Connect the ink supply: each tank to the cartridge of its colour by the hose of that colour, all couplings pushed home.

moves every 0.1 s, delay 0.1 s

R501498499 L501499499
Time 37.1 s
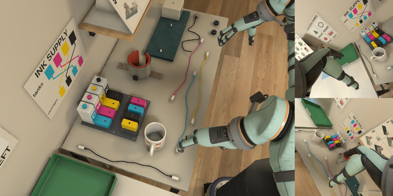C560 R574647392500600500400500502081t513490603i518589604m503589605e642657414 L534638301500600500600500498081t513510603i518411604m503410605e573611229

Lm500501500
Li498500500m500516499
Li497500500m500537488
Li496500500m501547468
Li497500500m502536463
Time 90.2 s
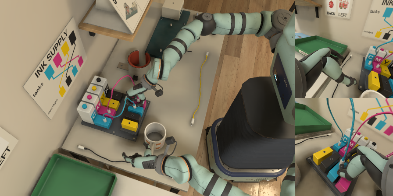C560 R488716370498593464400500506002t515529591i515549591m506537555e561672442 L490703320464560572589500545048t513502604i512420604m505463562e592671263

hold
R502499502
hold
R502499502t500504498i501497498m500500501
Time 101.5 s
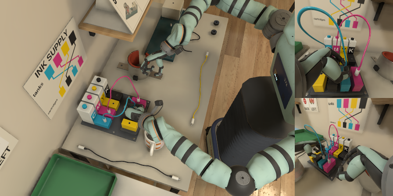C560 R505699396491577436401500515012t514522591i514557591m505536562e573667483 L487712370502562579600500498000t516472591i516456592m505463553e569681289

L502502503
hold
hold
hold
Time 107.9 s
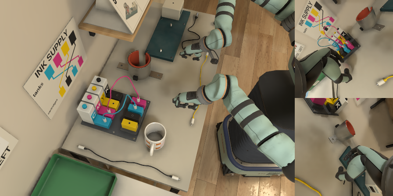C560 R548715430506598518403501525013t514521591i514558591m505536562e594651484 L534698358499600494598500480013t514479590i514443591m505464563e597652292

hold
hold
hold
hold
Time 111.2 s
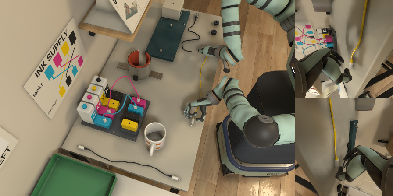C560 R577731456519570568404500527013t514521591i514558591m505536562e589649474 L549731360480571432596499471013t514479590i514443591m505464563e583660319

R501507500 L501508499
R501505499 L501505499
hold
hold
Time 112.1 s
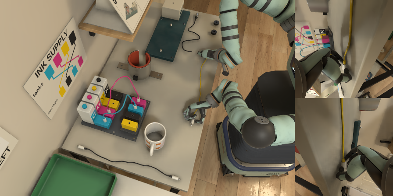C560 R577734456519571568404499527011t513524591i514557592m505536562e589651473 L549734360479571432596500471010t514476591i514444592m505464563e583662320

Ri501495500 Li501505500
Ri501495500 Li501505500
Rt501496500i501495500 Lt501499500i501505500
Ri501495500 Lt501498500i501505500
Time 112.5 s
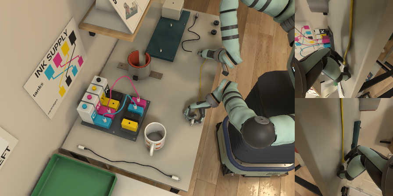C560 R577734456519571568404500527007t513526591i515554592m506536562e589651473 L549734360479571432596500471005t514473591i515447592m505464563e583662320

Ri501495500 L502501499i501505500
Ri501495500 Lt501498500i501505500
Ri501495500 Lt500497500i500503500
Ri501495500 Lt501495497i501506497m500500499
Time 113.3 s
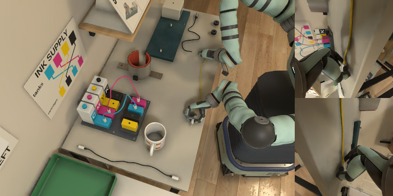C560 R577734456519571568404500527008t514522591i515550591m506536562e589651473 L549734360480571432596500471002t514471590i515450591m505464560e583662320

Ri500495500
Lm500500497
Ri500496501
Ri500496500
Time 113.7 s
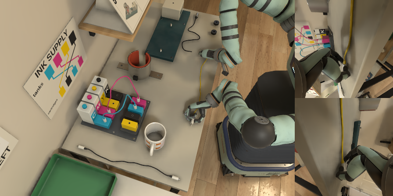C560 R577734456519571568404500527006t514522591i516547591m506536562e589651473 L549734360480571432596500471001t514471590i515450591m505464557e583662320

Rt501500500i500499500 Lt503482489i504518488m500500498
Rt501508497i501494496m500500499
Rt502516493i503488492m500500497
R502501500t503520490i504484488 Lm500499498
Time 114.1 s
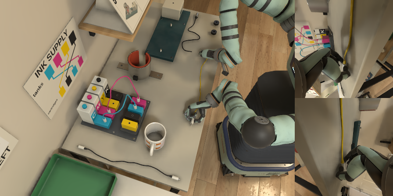C560 R577734456519571568404500527004t514524590i516545590m506536561e589651473 L549734360480571432596500471001t514471590i515450591m505464555e583662320

R501500500t502517491i503484490m500500497 Lt503484490i504517489
R501497500500502500500t502515492i503485491m500500497 L501498500501500499500t502487492i503514491
R501493500500504500500t502513493i503487492 L502495500502500499500t502489494i503513493m500499499
R500487500500505500500t502509495i502489494m500500497 L504491500504500499500t501491495i502510495
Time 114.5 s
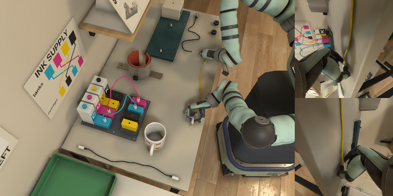C560 R577734456521571568404500529003t514526591i516546592m506536558e589650473 L549734360480572433596499471002t515471590i515450591m505463553e583662319

R501481500499506501500t501504497i501493496 L506488502506499499500t500496498i501506498
R501476500498507501500t500501499i500497499m500500497e507486507 L509484505507499498500t500497498i501504498
R500472500496508502500t500500499m500501499e511485512 L511481507508499497500
R500467501494508503500m500501500 L512478509510499497500m500500501
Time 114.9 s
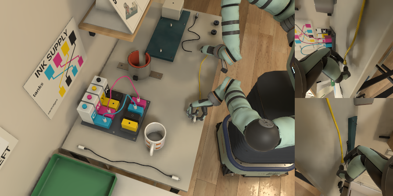C560 R577725456526573563408500538003t515525591i516546592m506537554e593642476 L552729362483578440596500472003t514472590i515451592m505462552e585657315

R500463501492508504500m500500502 L513475510511499497500t500497499i500503499
R499460501490508505500i501497498 L513472512512499496500m500501502
R499459501488508506500t500503498i501496497 L513470515513499496500t501496498i501504498m500501501
R499460501488507507500t500504498i501495497m500500499 L511471516514500496500t501495498i501505497
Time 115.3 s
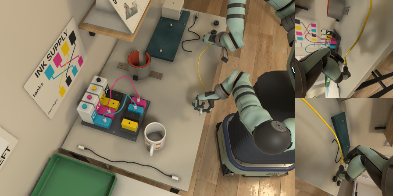C560 R576709456528583548413500549004t515525591i516546592m506537556e604631486 L557718368488589455596500473003t514472590i515451592m505462554e588650311

R497461501488507508500i501494497e524492523 L508473516514500496500t501496499i501504498m500500499
R496464500487506509500t500504498m500500498 L504476515514499496500t501495498
R495468500487505509500t500503498i501495497m500501498 L501478515514499496500t500496498m500499499
R494472500487505509500t500502499i501496498 L499480515513500496500t500497499i500503499
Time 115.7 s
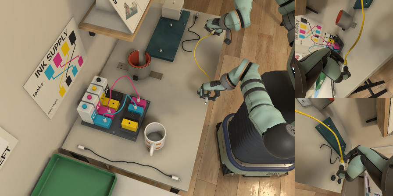C560 R574693455520594528418500557003t515525591i516546592m506537554e616628496 L560707376494597475597500474002t515472590i516451592m505463553e591647307

R494476500488504510500t499500499i500497498m500501500 L498483514512500497500m500500501
R494482500490503509500m500500502 L496487512511500498500
R495487500492502507500m500499503 L496491509509500498500
R496491499494502505500 L497493506506500498500
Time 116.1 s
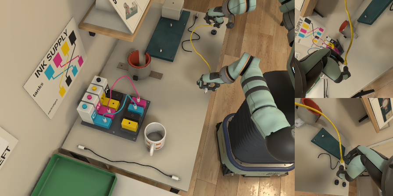C560 R571684455508599509422500562004t514525590i516546592m506538555e622630502 L559700382498600492596500474003t514472590i515451592m505462554e591648305

R497494499496501503500t500502499i501496498 L498495504504500499500t500498499m500500501
hold
R501498500m500500499 Lm500500501
Lm500500501
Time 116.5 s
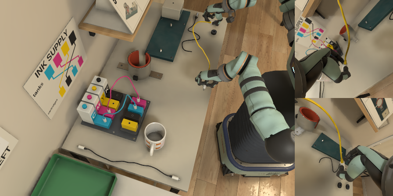C560 R569683455504600504422500563004t514525591i516546592m506537556e623630503 L558699384500600497597500474003t514472590i515451592m505463555e591648305

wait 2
Rt500501499
hold
R502499499m500500501 L500499499
hold
R501498499
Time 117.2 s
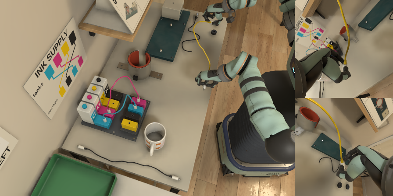C560 R570683455504600504422500563004t514525590i516546592m506537556e623630503 L557699384500600497597500474003t514472590i515451592m505463555e591648305

R501498499
hold
B501502500
B506507500
L501499498 B512515500
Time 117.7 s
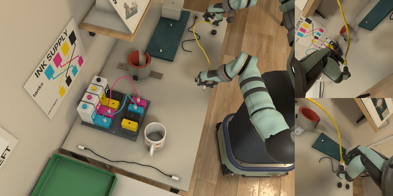C560 R569683454504600504422500563004t514525590i516546592m506537556e622630501 L557699383499600497597500474003t514472590i515451592m505463555e590648303

B518523500
B523530500
B528536500
B533541500
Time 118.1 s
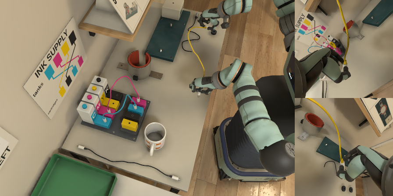C560 R560683443504600504422500563004t514525590i516546592m506537556e611630488 L548700372500600497597500474003t514472590i515451592m505463555e580648290

B536546500
B538549500
B540551501
B541552501
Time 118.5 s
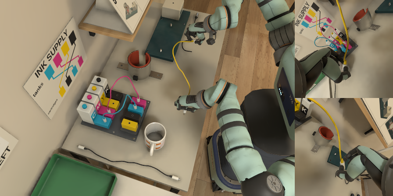C560 R544683422504600504422500563004t514525590i516546592m506537556e594630467 L531699351500600497597500474003t514472590i515451592m505463555e563648269

B540552500
B539550500
B537547500
B534543500
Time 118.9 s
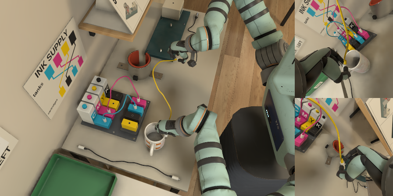C560 R525683399504600505422500563004t514525590i516546592m506537556e577630445 L513700328500600497597500474003t514472590i515451592m505463555e545648247

B530538500
B525531500
B519524500
B514517500
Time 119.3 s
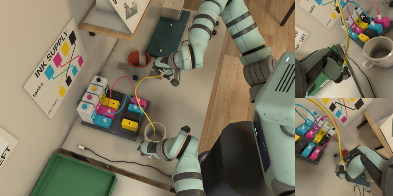C560 R512683383504600505422500563004t514525590i516546592m506537556e565630431 L500700312500600497597500474003t514472590i515451592m505463555e534648232

B508510500
hold
hold
hold
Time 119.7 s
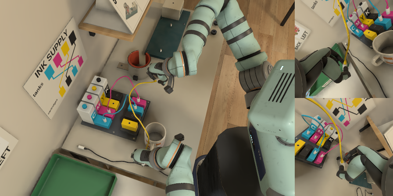C560 R510683379504600505422500563004t514525590i516546592m506537556e563630428 L498699308500600497597500474003t514472590i515451592m505463555e532648230

hold
hold
hold
hold
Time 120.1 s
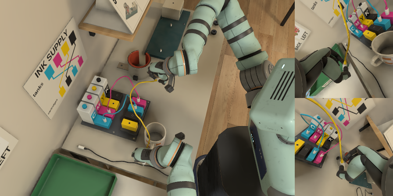C560 R510683380504600504422500563004t514525590i516546592m506537556e563630428 L498700309500600497597500474003t514472590i515451592m505463555e531648230

hold
R498498503497499502500 L499496501501500500500
R493498506495498505500 L495493503502500500500
R490498509492497507500 L491491505503499500500
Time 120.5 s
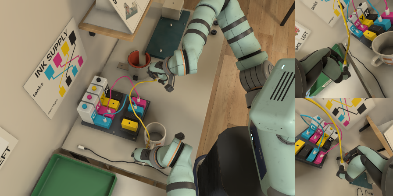C560 R509683381502600502422501562004t514525590i516546592m506537556e565633431 L497699309500600498597500474003t514472590i515451592m505463555e531648230

R487498511489497508500 L489489505504499499500
R485499513488496509500t500501500 L488488507505499499500
R483500514487496510500i501495497m500500499 L487488508506499499500
R482501514486496511500t501502499 L485488508507499499500
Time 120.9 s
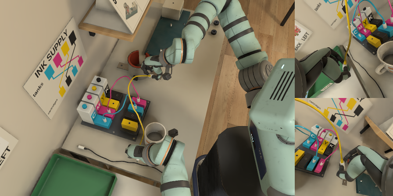C560 R502683385490598485418501558004t514525591i516546592m506537556e572641439 L492694313501600505597500476003t514472590i515451592m505463555e531649232

R481502514485496511500t501503498m500501498 L484488508507499499500
R481505513485495510500t500503498 L483489509507498499500
R480508511485495510500m500501498 L482491510508497499500
R479512509485496510500 L481493511509497499500i501503498
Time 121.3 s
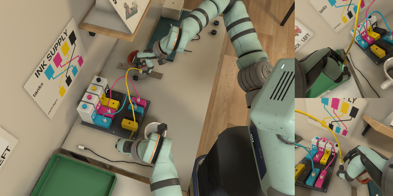C560 R492685391478590462414501552004t515525591i516545591m506538554e580647444 L484690317504599515598500478003t514472590i515451592m505463555e529651234

R478516507484496510500t500501499 L479495512510497498500t500497499i501504497
R475522504484496509500i500496497m500500501 L476499515512496498500t500496499m500500499
R473527500485496509500i500496498 L474504518514495499500t500495498i501505497m500500498
R473533493486497508500m500499502 L474511519514495499500t500494498i501506497
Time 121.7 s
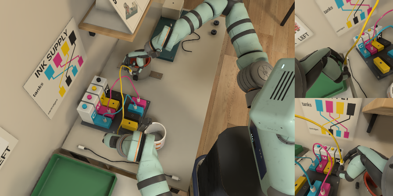C560 R481693393469575441411500546004t515525591i516545591m506538554e578651445 L473689325506595531599499484003t514472590i516451591m505463555e525657240

R474537485489497506500t500502499i501495497 L476519519513495499500t500492497i501507496
R477538478492498504500m499500500 L482526517511496500500t501493497
R479535474495500502500 L489530514509497501500t501492497i501508496m500500499
R483528475497501501500m500501499 L495527509506498501500
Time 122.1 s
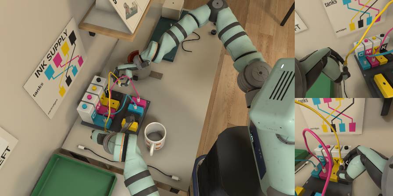C560 R468711385467563430410500543004t515525591i516545591m505537555e564660442 L463701334505587549600500490002t514472590i515451591m505463553e523668246

R488521478 L498522504504498500500
R492514483499501501500i501496498 L500515502503499500500t501495498i501505497
R495509489t499501499i500497499m500499500 L501509501t501498499i501503498
R498503494t499500499m500499501 L502504500m500500502
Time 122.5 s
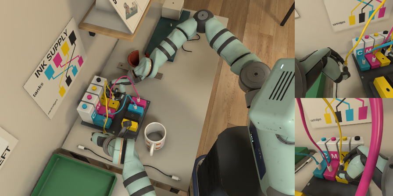C560 R463719378466562429410500543004t515525591i516545591m506538554e557668439 L462708336504585553600500492003t514472591i515451591m505463553e522673247

Rm500499502 L502500499501499500500
Rm500500502 Lt500497499m500500502
Rt500501499m500500502
R501499499t500502499
